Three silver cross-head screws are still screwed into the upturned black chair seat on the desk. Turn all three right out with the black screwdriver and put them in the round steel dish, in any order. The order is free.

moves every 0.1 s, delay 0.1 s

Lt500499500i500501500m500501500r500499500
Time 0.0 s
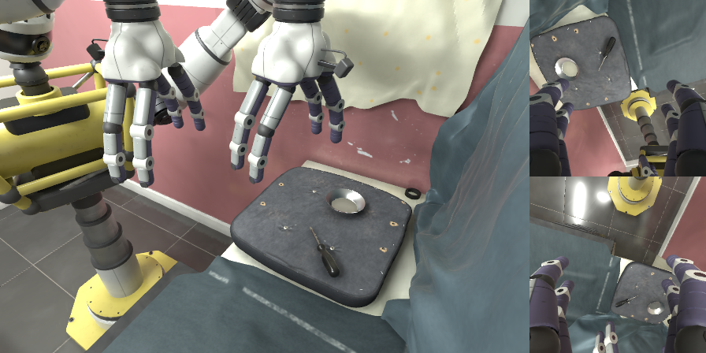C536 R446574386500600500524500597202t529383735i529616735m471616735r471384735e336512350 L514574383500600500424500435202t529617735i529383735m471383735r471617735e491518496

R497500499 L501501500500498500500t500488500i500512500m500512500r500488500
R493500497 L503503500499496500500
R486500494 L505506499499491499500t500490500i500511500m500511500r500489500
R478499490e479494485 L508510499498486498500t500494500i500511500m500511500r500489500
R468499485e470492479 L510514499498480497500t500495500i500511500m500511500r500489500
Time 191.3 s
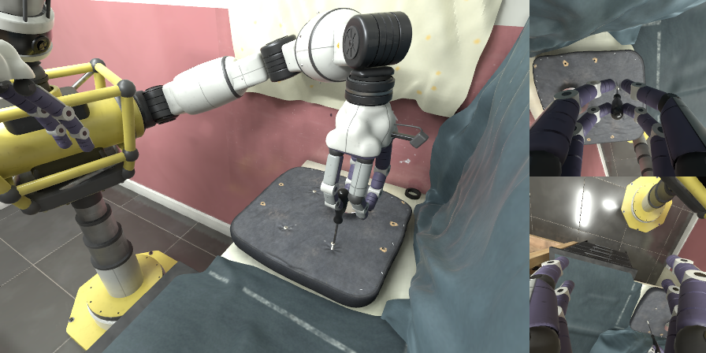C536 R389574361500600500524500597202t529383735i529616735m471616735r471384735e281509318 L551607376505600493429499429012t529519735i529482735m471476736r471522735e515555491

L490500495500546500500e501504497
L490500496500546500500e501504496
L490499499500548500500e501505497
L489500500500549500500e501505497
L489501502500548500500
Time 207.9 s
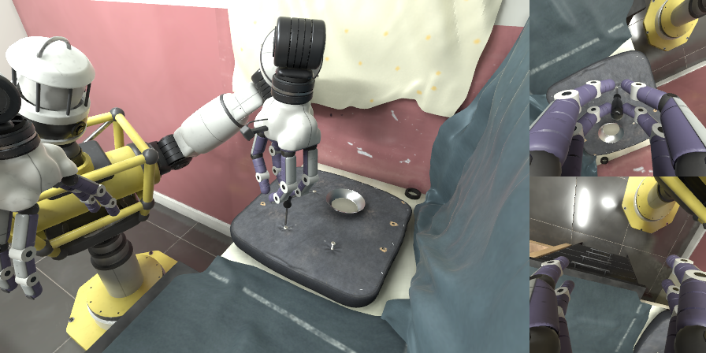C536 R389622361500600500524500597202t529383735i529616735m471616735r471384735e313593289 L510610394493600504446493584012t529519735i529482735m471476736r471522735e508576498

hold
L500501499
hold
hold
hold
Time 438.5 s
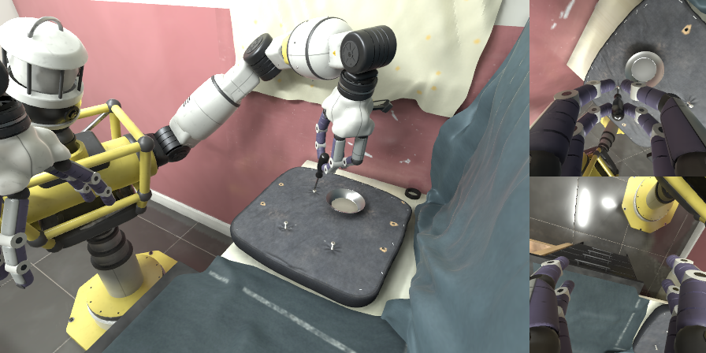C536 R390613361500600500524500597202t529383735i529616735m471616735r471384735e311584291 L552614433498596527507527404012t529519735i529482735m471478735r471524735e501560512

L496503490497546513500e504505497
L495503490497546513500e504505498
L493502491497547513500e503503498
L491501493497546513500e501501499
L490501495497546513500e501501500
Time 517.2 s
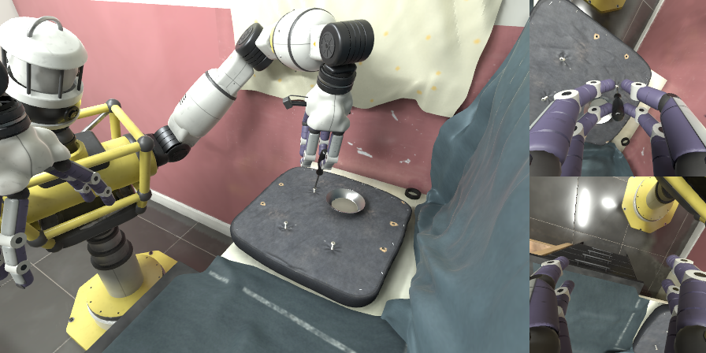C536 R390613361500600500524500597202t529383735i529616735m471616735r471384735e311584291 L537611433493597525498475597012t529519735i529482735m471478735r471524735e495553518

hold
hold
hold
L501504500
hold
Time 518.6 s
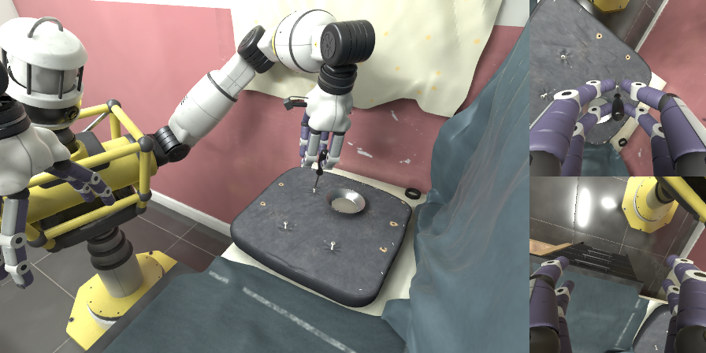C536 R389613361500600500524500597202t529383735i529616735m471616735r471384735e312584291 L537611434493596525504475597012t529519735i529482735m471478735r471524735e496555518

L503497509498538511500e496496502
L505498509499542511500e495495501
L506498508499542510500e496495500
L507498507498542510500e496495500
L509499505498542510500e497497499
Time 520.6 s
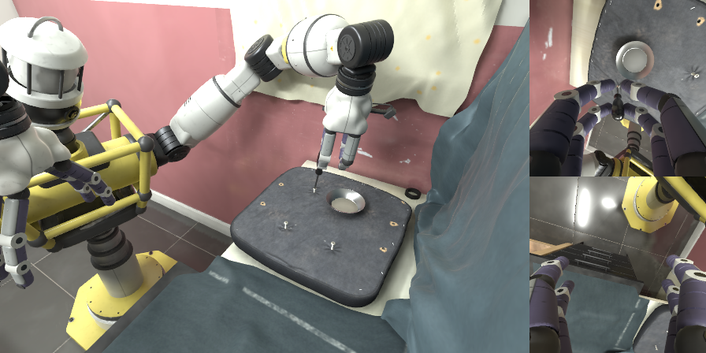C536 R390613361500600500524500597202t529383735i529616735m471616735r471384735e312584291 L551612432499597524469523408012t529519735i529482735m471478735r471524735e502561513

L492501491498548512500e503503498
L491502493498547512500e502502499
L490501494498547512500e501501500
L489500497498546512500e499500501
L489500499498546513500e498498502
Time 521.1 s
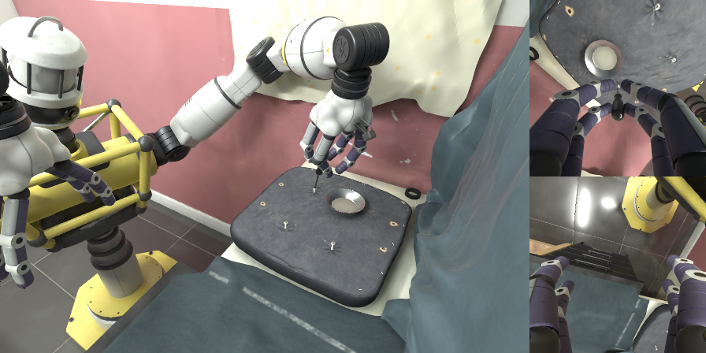C536 R390613361500600500524500597202t529383735i529616735m471616735r471384735e312584291 L547612427497597522405505469012t529519735i529482735m471478735r471524735e503562513

L489499501498547513500e497497503
L489498503498547512500e496495504
L489499504498543511500e496495504
L492500504499537510500e496496503
L495500504499524507500e498497502
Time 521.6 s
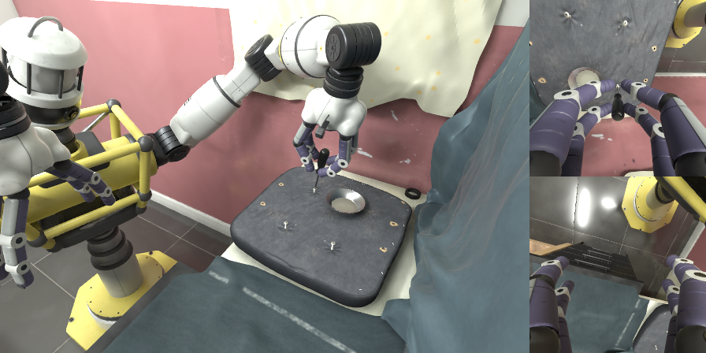C536 R389613361500600500524500597202t529383735i529616735m471616735r471384735e312584291 L540612428494597522421482558012t529519735i529482735m471478735r471524735e501560515

L500502501500501501500e500501501
L505504498501479495500e503503498
L509505496502462491500e499499496
L511505496502451488500e493491494
L513505498502446486500e489488495
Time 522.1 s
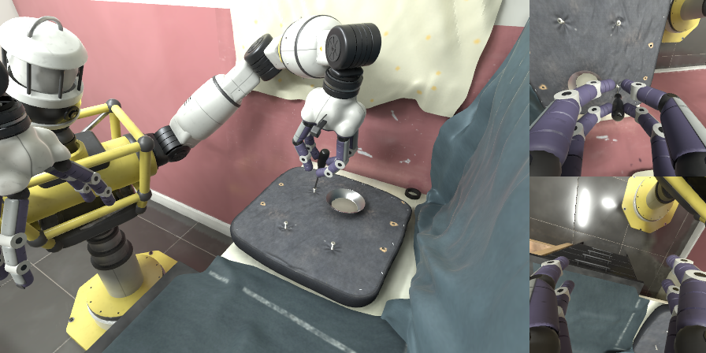C536 R389613361500600500524500597202t529383735i529616735m471616735r471384735e311584291 L541612428494597522412484546012t529519735i529482735m471478735r471524735e501560514

L514504500502446486500e488487496
L513503502501449486500e488487498
L512503505501452487500e488488501
L510502507501452487500e493493504
L510502509502451486500e499498506
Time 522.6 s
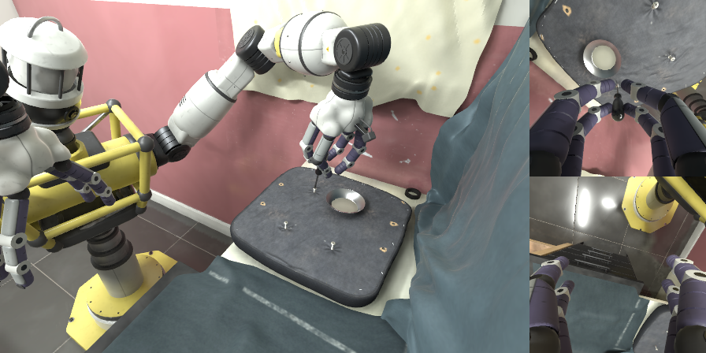C536 R389613361500600500524500597202t529383735i529616735m471616735r471384735e312584291 L548613428496597523412508453012t529519735i529482735m471478735r471524735e494553510

L508501510502452486500e501501508
L506501511501454487500e502502510
L504501512502453487500e501502510
L502501512502454488500e501501509
L500501512502454487500e501501509
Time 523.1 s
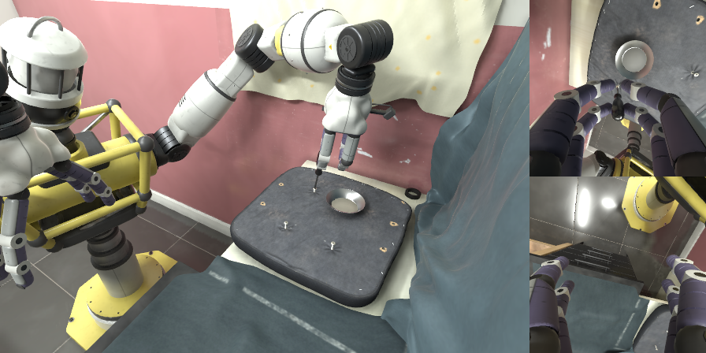C536 R389613361500600500524500597202t529383735i529616735m471616735r471384735e312584291 L551611433498597525495525403012t529519735i529482735m471478735r471524735e494552513

L498501512503454487500e501501509
L496501511503454488500e500501508
L495501510503454488500e500501508
L493501509502455488500e500500507
L491502507503455489500e499499507
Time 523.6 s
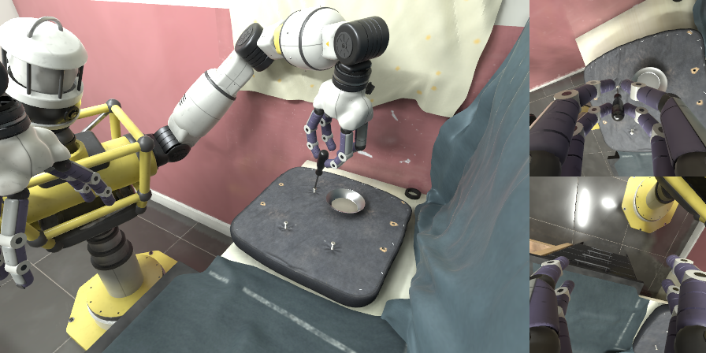C536 R389613361500600500524500597202t529383735i529616735m471616735r471384735e312584291 L549610438498596527568521430012t529519735i529482735m471478735r471524735e494552516

L490502505503456489500e499499504
L491502503503456489500e499500503
L490503502503456489500e500500502
L490503500503456490500e500500501
L490503499503456490500e500500500
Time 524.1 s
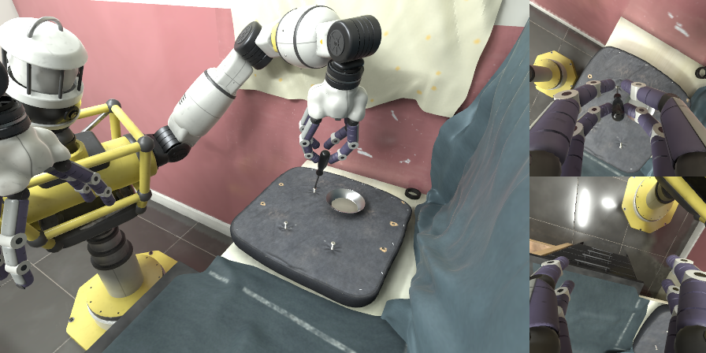C536 R389613361500600500524500597202t529383735i529616735m471616735r471384735e312584291 L544609440496596528600502506012t529519735i529482735m471478735r471524735e493551519

L491504496503455489500e499500499
L491505495503455489500e500500498
L492505494502456490500e500500497
L494505492502456490500e500500496
L495506491502455490500e501501495
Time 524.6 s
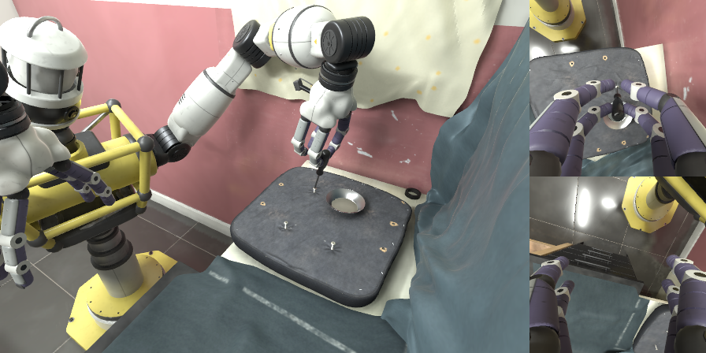C536 R389613361500600500524500597202t529383735i529616735m471616735r471384735e312584291 L538610438494596526554481582012t529519735i529482735m471478735r471524735e491550519

L497506491502460491500e507506496
L499505493502467493500e515514499
L501505496501478496500e516515501
L501504499500491499500e509509501
Le504505501
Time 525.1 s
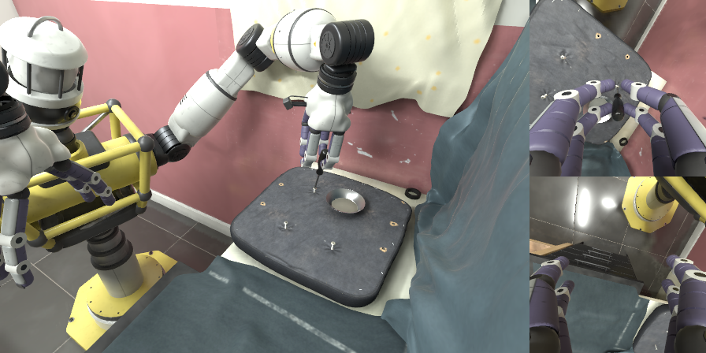C536 R389613361500600500524500597202t529383735i529616735m471616735r471384735e311583291 L537611434493597525499475597012t529519735i529482735m471478735r471524735e495553518

hold
hold
hold
hold
hold
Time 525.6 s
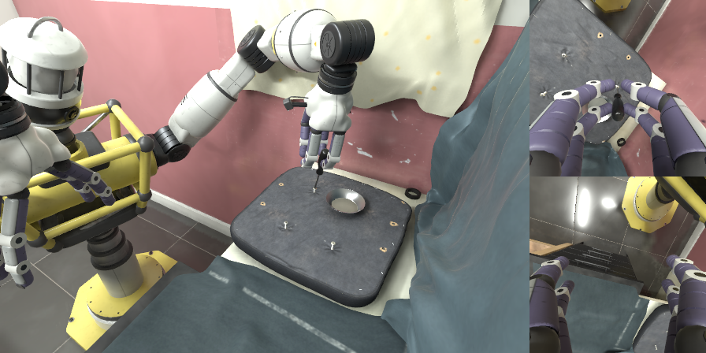C536 R389613361500600500524500597202t529383735i529616735m471616735r471384735e312584291 L537611434493597525497475597012t529519735i529482735m471478735r471524735e496554518

hold
L500500503500510503500
L501498505499523507500e504504502
L503497508498533509500e500500503
L503497509498539510500e496495502
L504497509499541510500e495495501
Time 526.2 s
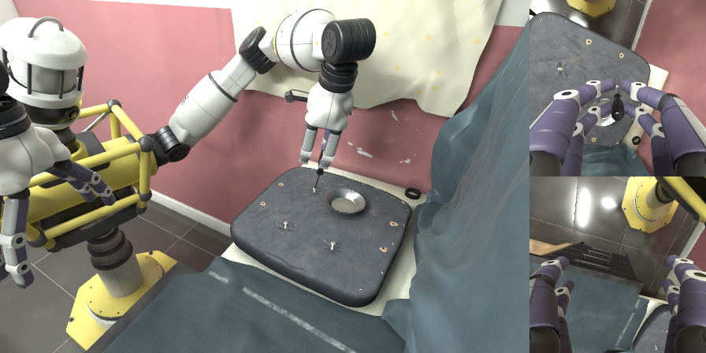C536 R390613361500600500524500597202t529383735i529616735m471616735r471384735e312584291 L538610436493596525536479591012t529519735i529482735m471478735r471524735e496555519

L506498508499542510500e496495500
L507499506499542510500e497496500
L509499505499542510500e498497499
L510499504499543510500e498499498
L511500503498544511500e499500498
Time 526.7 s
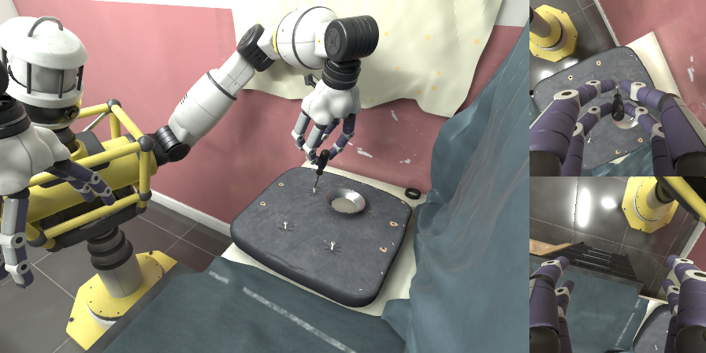C536 R389613361500600500524500597202t529383735i529616735m471616735r471384735e311583291 L541609440494596528590493543012t529519735i529482735m471478735r471524735e495553520

L510500501498543510500e501501498
L510500499498543510500e503502498
L510501497498545510500e504503496
L510502495498544510500e504504496
L509502494498545510500e506505495
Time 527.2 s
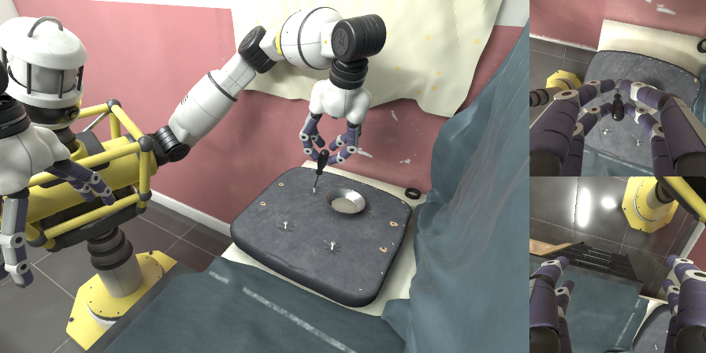C536 R389613361500600500524500597202t529383735i529616735m471616735r471384735e311583291 L547609440496596528591514462012t529519735i529482735m471478735r471524735e496555518

L508502492498545510500e506505495
L506503491498545511500e506506495
L504504490498546511500e506506495
L503504489498548511500e506507496
L500502489497548512500e506506496
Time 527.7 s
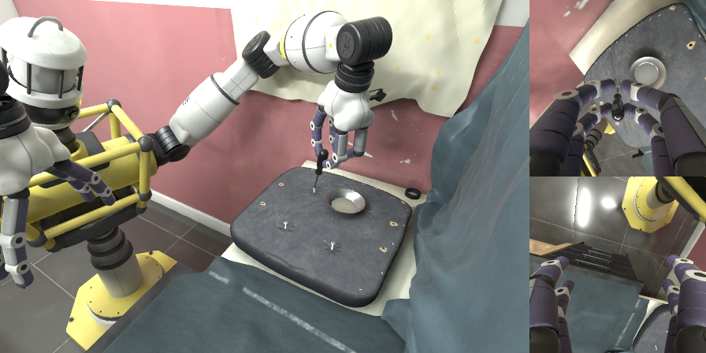C536 R390613361500600500524500597202t529383735i529616735m471616735r471384735e312584291 L551611435499597526516526405012t529519735i529482735m471478735r471524735e500559515

L498502489498547512500e505506496
L497503490498546511500e504505497
L494503490498546512500e503504498
L492502491497547512500e503503498
L491502493497548512500e502502500
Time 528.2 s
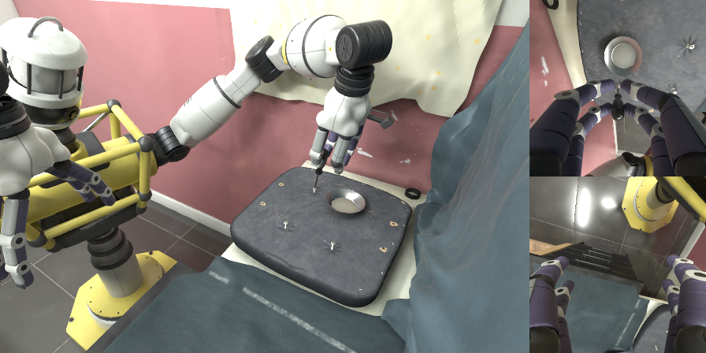C536 R390613361500600500524500597202t529383735i529616735m471616735r471384735e312584291 L549612429498597523430515430012t529519735i529482735m471478735r471524735e503562513

L490501495498547512500e500500500
L489500497498547512500e499498501
L488499499498547512500e499498501
L489499501498546512500e498497502
L489499502498546513500e496496503
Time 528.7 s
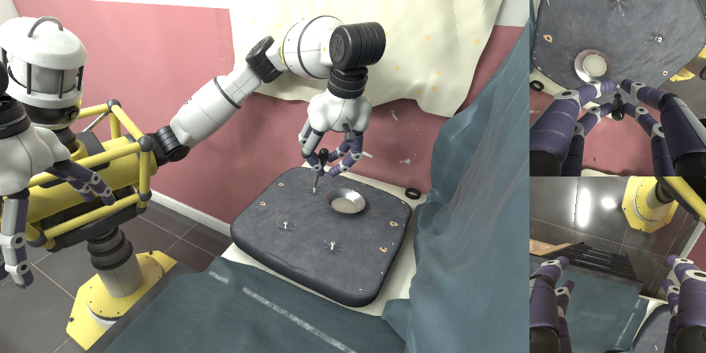C536 R389613361500600500524500597202t529383735i529616735m471616735r471384735e312584291 L544612427496598521400495504012t529519735i529482735m471478735r471524735e503562514

L490499504498544512500e496495503
L492499505499538510500e496496503
L496500504499522506500e498497502
L500503500500499500500e501501501
L505505498501477494500e503503498
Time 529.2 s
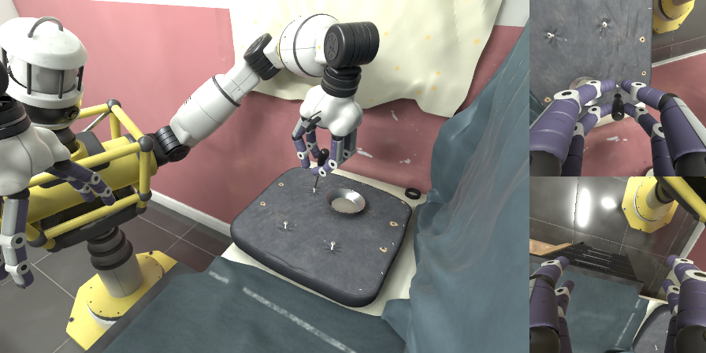C536 R389613361500600500524500597202t529383735i529616735m471616735r471384735e312584291 L539612429493597522430480569012t529519735i529482735m471478735r471524735e501560516

L509506496502459490500e498497495
L512505496502450488500e492490493
L513505498502448487500e490489495
L513504500502447486500e489488497
L513503503501449486500e488487499
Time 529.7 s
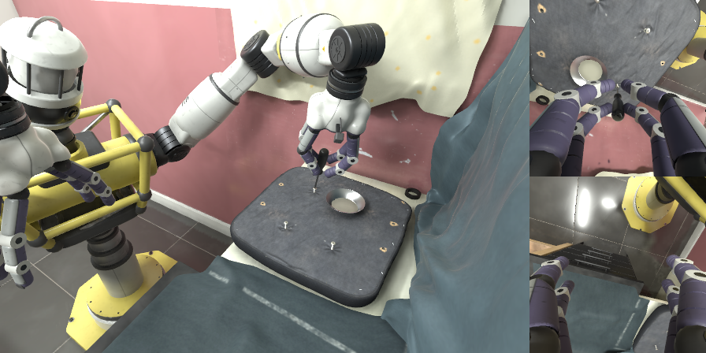C536 R389613361500600500524500597202t529383735i529616735m471616735r471384735e312584291 L544613427495597523400496496012t529519735i529482735m471478735r471524735e497555511

L512503505501450486500e488488501
L511502507501451487500e494494504
L510502509501451487500e499499506
L508501511502452487500e501502508
L506501511502454487500e502502509
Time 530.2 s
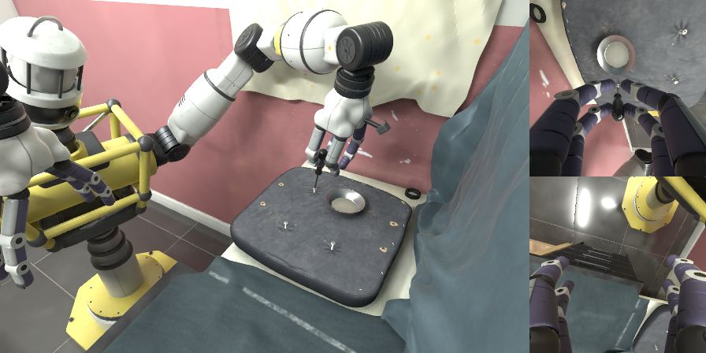C536 R389613361500600500524500597202t529383735i529616735m471616735r471384735e312584291 L550612430498597523446518418012t529519735i529482735m471478735r471524735e494552511

L504501511502454487500e502501509
L502500512502454487500e501501509
L500501512502454487500e501501509
L498501511502454488500e500501508
L496501511503455488500e500500507
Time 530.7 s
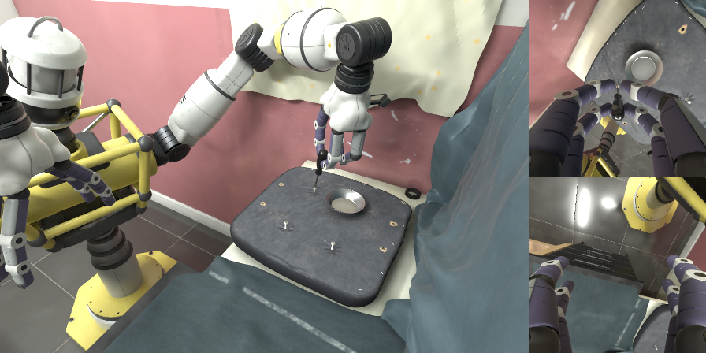C536 R389613361500600500524500597202t529383735i529616735m471616735r471384735e312584291 L551611435499597525524525406012t529519735i529482735m471478735r471524735e494552514

L494501510503454488500e500500507
L492501508503455489500e500500507
L491502507503455489500e500500506
L491502505503456489500e500500504
L490502503503455489500e499500503
